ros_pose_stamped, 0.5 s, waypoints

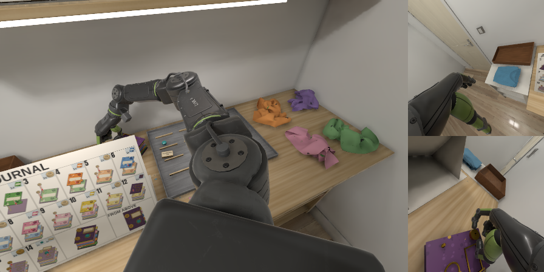R 540 -475 71, 0 0 -100, 73 68 0, 6, tips 4 32 106, 30 61 107, 6 45 69, -10 42 61, -21 40 56. L 498 221 524, 0 0 -100, -100 0 0, 96, tips 15 12 123, 21 -106 124, 4 -106 125, -13 -107 122, -28 -104 102. Base. Head -75 45. Camera 45 -80 622, 18 -69 -70, -97 -26 0
right_pose: {position: {x: 0.5399, y: -0.4749, z: 0.0708}, orientation: {x: -0.398, y: -0.917, z: 0.001, w: 0.000}}
right_gripper: {position: 0.0058}
right_thumb: {thumb_x: 0.0039, thumb_y: 0.0322, thumb_z: 0.1062}
right_index: {index_x: 0.0301, index_y: 0.0611, index_z: 0.1073}
right_middle: {middle_x: 0.0061, middle_y: 0.0450, middle_z: 0.0690}
right_ring: {ring_x: -0.0102, ring_y: 0.0423, ring_z: 0.0614}
right_little: {little_x: -0.0213, little_y: 0.0404, little_z: 0.0558}
left_pose: {position: {x: 0.4978, y: 0.2209, z: 0.5238}, orientation: {x: 0.707, y: -0.707, z: -0.001, w: 0.001}}
left_gripper: {position: 0.0960}
left_thumb: {thumb_x: 0.0150, thumb_y: 0.0120, thumb_z: 0.1231}
left_index: {index_x: 0.0211, index_y: -0.1056, index_z: 0.1242}
left_middle: {middle_x: 0.0040, middle_y: -0.1062, middle_z: 0.1253}
left_ring: {ring_x: -0.0125, ring_y: -0.1069, ring_z: 0.1215}
left_little: {little_x: -0.0281, little_y: -0.1044, little_z: 0.1022}
base: {forward: 0.0000, left: 0.0000, turn_left: 0.000}
head: {pan: -1.309, tilt: 0.779}

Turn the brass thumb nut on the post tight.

right_pose: {position: {x: 0.5396, y: -0.4751, z: 0.0714}, orientation: {x: -0.397, y: -0.918, z: 0.002, w: 0.002}}
right_gripper: {position: 0.0000}
right_thumb: {thumb_x: 0.0133, thumb_y: 0.0374, thumb_z: 0.1041}
right_index: {index_x: 0.0238, index_y: 0.0557, index_z: 0.1045}
right_middle: {middle_x: 0.0062, middle_y: 0.0450, middle_z: 0.0682}
right_ring: {ring_x: -0.0102, ring_y: 0.0422, ring_z: 0.0613}
right_little: {little_x: -0.0209, little_y: 0.0405, little_z: 0.0559}
left_pose: {position: {x: 0.4979, y: 0.2210, z: 0.5237}, orientation: {x: 0.708, y: -0.707, z: 0.000, w: 0.001}}
base: {forward: 0.0007, left: 0.0006, turn_left: 0.001}
